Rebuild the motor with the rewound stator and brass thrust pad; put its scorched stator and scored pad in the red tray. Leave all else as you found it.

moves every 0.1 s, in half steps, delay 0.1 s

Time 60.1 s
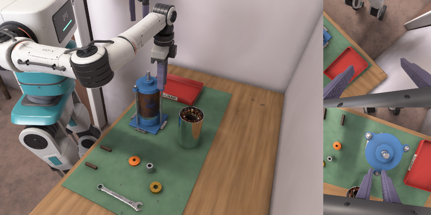C541 R503632432500600500536500593022e461575371 L474613532500600500449500586128e422552586

R500498500500604500500
R500500500500604500500
R500500500500606498500
R500500500500606498500
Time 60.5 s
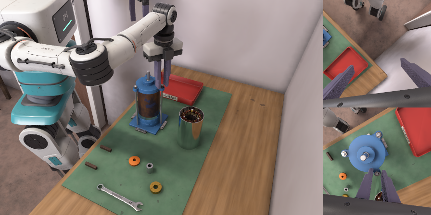C541 R503632432500600500592500539022e461574371 L474613532500600500449500586128e422552586

R500500498500606500500e496490496
R500500500502606500500
R500500500502606500500
R500500500500606500500
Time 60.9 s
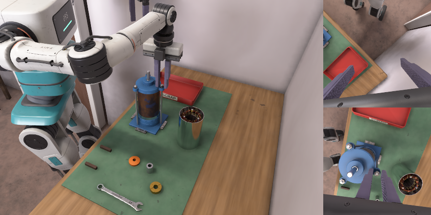C541 R503632432500600500592500460022e461572371 L474613532500600500449500586128e422552586

R500500500500606500500
R500500502500604500500
R500500500500604500500
R500500500500606500500
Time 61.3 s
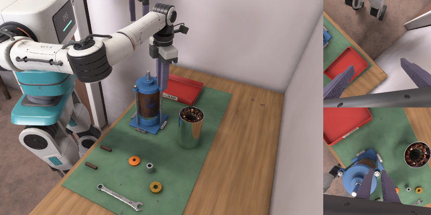C541 R503632432500600500535500406022e461571371 L474613532500600500449500586128e422552586

R500500500500606500500e498488500
R500500500500606500500
R500500500500606500500
R500500500500606500500
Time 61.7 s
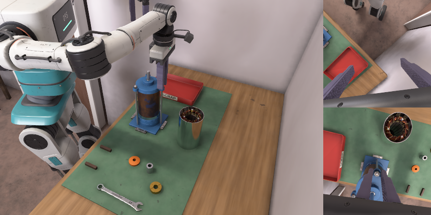C541 R503632432500600500456500410022e460569371 L474613532500600500449500586128e422552586

R500500500500606500500
R500500500500604500500
R500500500500604500500
R500500500500598500500
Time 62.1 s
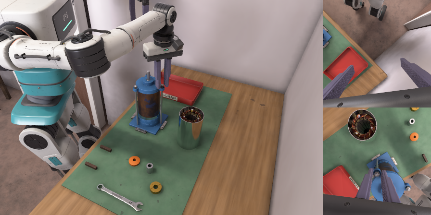C541 R503632432500600500405500469022e460568371 L474613532500600500449500586128e422552586

R500500500500562500500
hold
hold
R500500500500500500478
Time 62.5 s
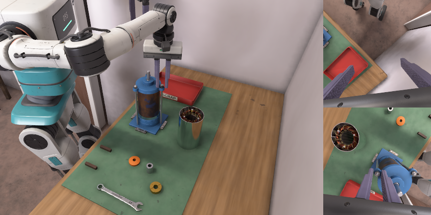C541 R503632432500600500400500506022e460567371 L474613532500600500449500586128e422552586

hold
hold
hold
R500500500500492500500e498492500
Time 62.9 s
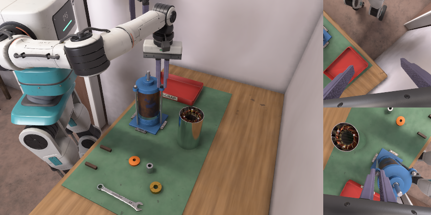C541 R503632432500600500400500506012e460567371 L474613532500600500449500586128e422552586

R500500500500454500500
R500500500498412500500
R500500500500394500500
R500500500500390500500
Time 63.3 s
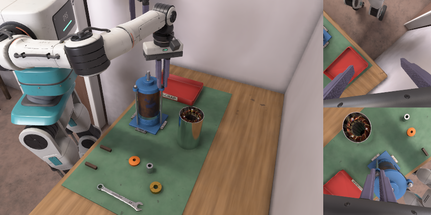C541 R503632432500600500408500462012e460567371 L474613532500600500449500586128e422552586

R500500500500390500500
R500500500500390500500
R500500500500390500500
R500500500500390500500
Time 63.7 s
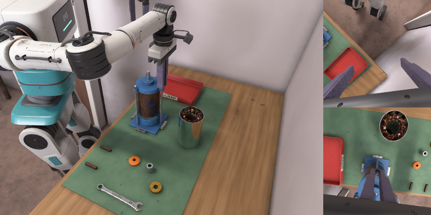C541 R503632432500600500467500406012e460569371 L474613532500600500449500586128e422552586

R500500500500390500500
R500500500500390500500
R500500500500390500500e500500500
R500500500500390500500
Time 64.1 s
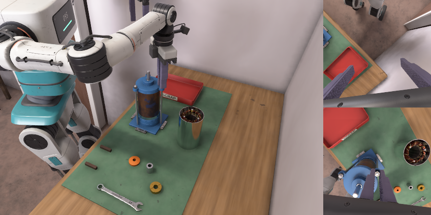C541 R503632432500600500548500412012e461571371 L474613532500600500449500586128e422552586

R500500498500390500500
R500500498500390500500
R500500498498390500500
R500500500498390500500
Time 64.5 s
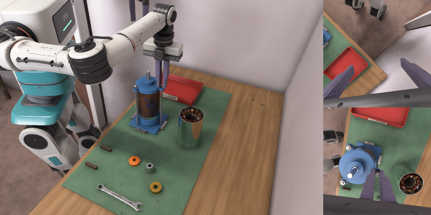C541 R503632432500600500597500477012e461572371 L474613533500600500449500586128e422552586

R500500500500390500500
R500500498500390500500
R500500498500390500500
R500500498500392500500
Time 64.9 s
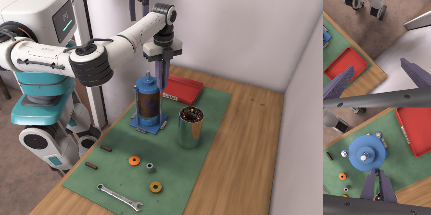C541 R503632432500600500582500557012e461574371 L474613533500600500449500586128e422552586

R500500498500392500500
R500500500500390500500e498496498
R500500500500390500500
R500500500500390500500
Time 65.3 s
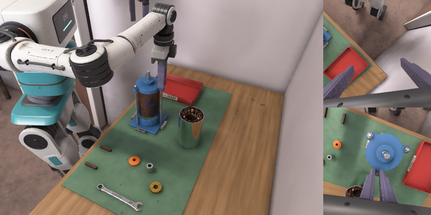C541 R503632432500600500513500599012e461574371 L474613533500600500449500586128e422552586

R500500500500390500500
R500500500500398500510
R500500500500436500500
hold
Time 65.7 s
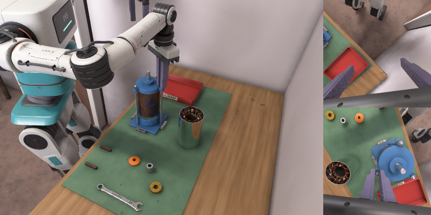C541 R503632432500600500441500581014e461575371 L474613532500600500449500586128e422552586

R500500500500496500500
hold
hold
R500500500500546500500
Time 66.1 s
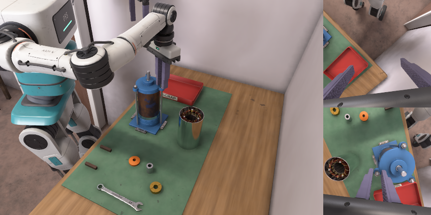C541 R503631432500600500437500578022e461576371 L474613532500600500449500586128e422552586

R500500500500590500500
R500500500500604500500
R500500500500606500500
R500500500500606500500
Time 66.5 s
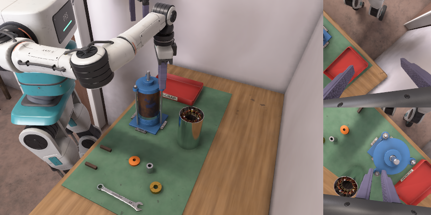C541 R503632432500600500496500600022e461575371 L474613532500600500449500586128e422552586

R500500500500606500500e498490498
R500500500500606500500
R500498500500606500500
R500500500500606500500
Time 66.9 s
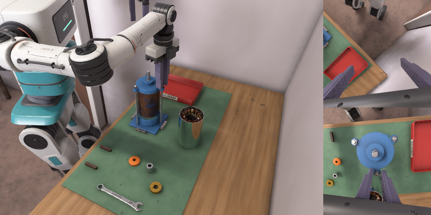C541 R503631432500600500569500572022e461574371 L474613532500600500449500586128e422552586

R500500500500604500500
R500500500500604500500
R500500500500606498500
R500500500500606498500
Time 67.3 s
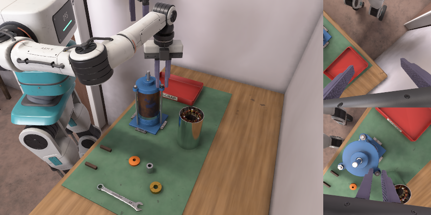C541 R503631432500600500600500500022e461573371 L474613532500600500449500586128e422552586

R500500500500606500500e498488500
R500500500502606500500
R500500500502606500500
R500500500500606500500
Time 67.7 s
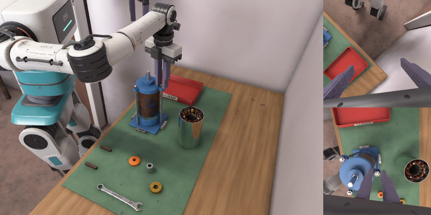C541 R503631432500600500569500428022e461571371 L474613533500600500449500586128e422552586

R500500500500606500500
R500500500500604500500
R500500500500604500500
R500500500500606500500
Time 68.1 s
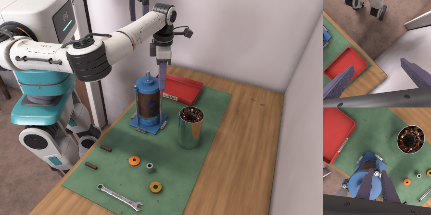C541 R503632432500600500496500400022e460570371 L474613532500600500449500586128e422552586

R500500500500606500500e498486502
R500500500500606500500
R500498500500606500500
R500500500500606500500
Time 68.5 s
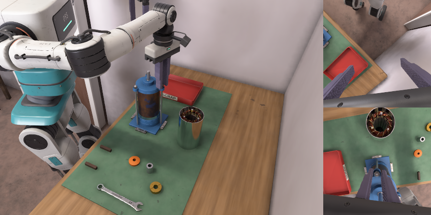C541 R503631432500600500425500434022e460568371 L474613532500600500449500586128e422552586

R500500500500598500500
R500500500500560500500
R500500500500520500500
hold
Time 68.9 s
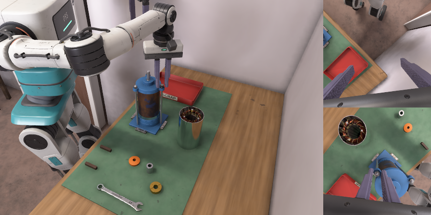C541 R503631432500600500401500485022e460567371 L474613532500600500449500586128e422552586

R500500500500500500478
hold
hold
hold
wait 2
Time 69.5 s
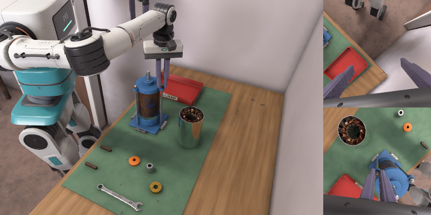C541 R503631432500600500401500485012e460567371 L474613532500600500449500586128e422552586

R500500500500492500500
R500500500500454500500
R500500500500412500500
R500500500500394500500
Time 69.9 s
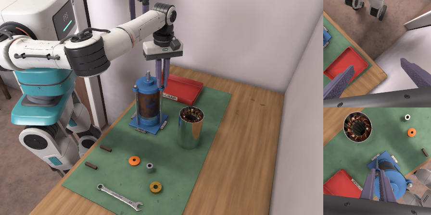C541 R503631432500600500408500461012e460567371 L474613532500600500449500586128e422552586

R500500500500390500500
R500500500500390500500
R500500500498390500500
R500500500500390500500e500500500
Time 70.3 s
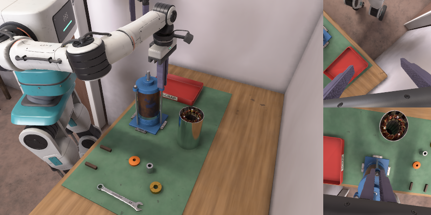C541 R503631432500600500467500406012e460570371 L474613532500600500449500586128e422552586

R500500500500390500500
R500500500500390500500
R500500500500390500500
R500500500500390500500
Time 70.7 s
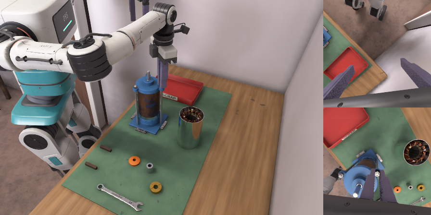C541 R503631432500600500548500412012e461571371 L474613532500600500449500586128e422552586

R500500498500390500500
R500500498500390500500
R500500498500392500500
R500500498500392500500
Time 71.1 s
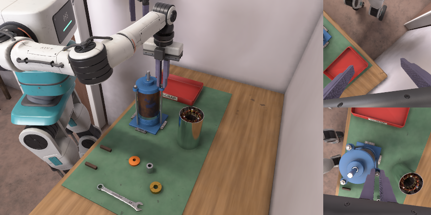C541 R503631432500600500597500477012e461573371 L474613533500600500449500586128e422552586

R500500498500390500500
R500500498500390500500e500498500
R500500498500390500500
R500500498500390500500
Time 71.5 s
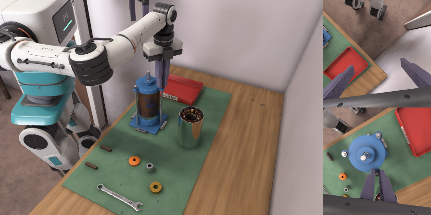C541 R503631432500600500583500556012e461573371 L474613533500600500449500586128e422552586

R500500498500390500500
R500500498500390500500
R500500500500398500500
R500500500500436500500
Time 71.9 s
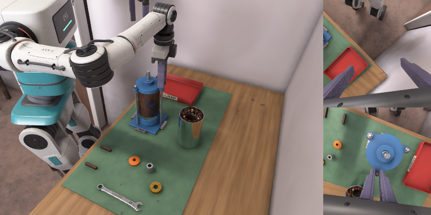C541 R503631432500600500514500599012e461575371 L474613532500600500449500586128e422552586

hold
hold
hold
R500494500
R500488500
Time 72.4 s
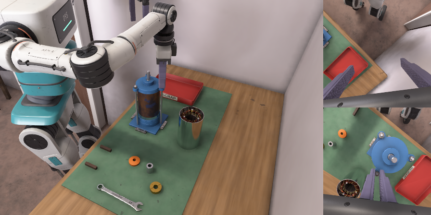C541 R503631432500600500496500600012e461575371 L474613532500600500449500586128e422552586

R500486500
R500488500
R500492500
hold
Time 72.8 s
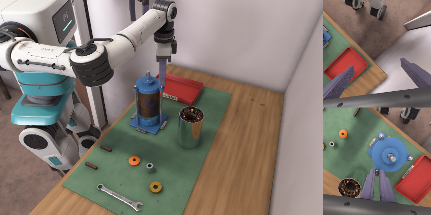C541 R503629432500600500496500600012e461574371 L474613532500600500449500586128e422552586

hold
hold
R500480498500502498500
R498466496500508498500
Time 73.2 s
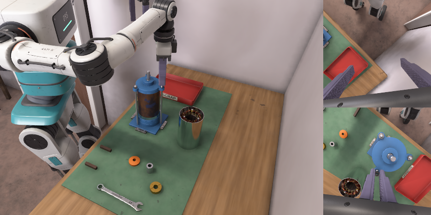C541 R503628432500600500496500600012e461574371 L474613532500600500449500586128e422552586

R495476488500518500500
R493496478500530502500
R493508474500536502500
R491510476500536500500
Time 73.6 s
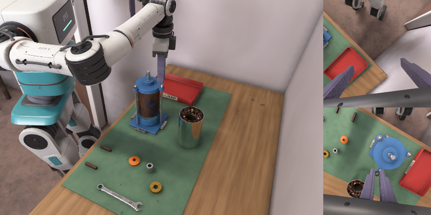C541 R502624429500600500513500599012e460572369 L474613532500600500449500586128e422552586

R491510476500536500500
R491510476500536500500
R491514476500536500500e485500475
R491518476500536500500
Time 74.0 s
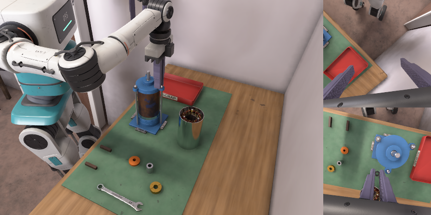C541 R500626423500600500540500592012e458573364 L474613532500600500449500586128e422552586

R493524476500536500500
R491532476500534502500
R491538474500536500500
R493544474500536500500
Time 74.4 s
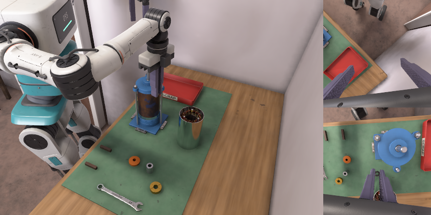C541 R498632418500600500563500577012e455574359 L474613532500600500449500586128e422552586

R493546474500536500500
R491546476500536500500
R491548476500536500500
R491548476500536500500
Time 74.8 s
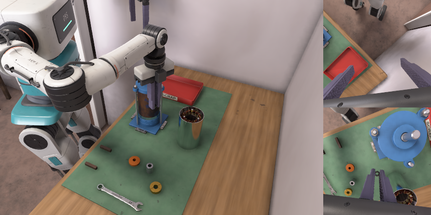C541 R497643413500600500582500557012e451579354 L474613532500600500449500586128e422552586

R493546476500536500500
R491546476500536500500
R491548474500536500500
R491548476500536500500
